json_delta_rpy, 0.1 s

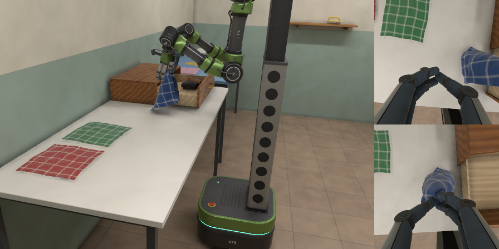R 445 57 262, 27 0 -96, -1 -100 -1, 0, tips 0 -7 145, 12 6 146, -12 4 146. L 445 248 262, 28 0 -96, 0 -100 0, 0, tips 0 6 145, 12 -3 146, -12 -3 146. Base. Camera -32 1772 642, 20 -91 -37, -97 -22 3

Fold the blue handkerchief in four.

{}
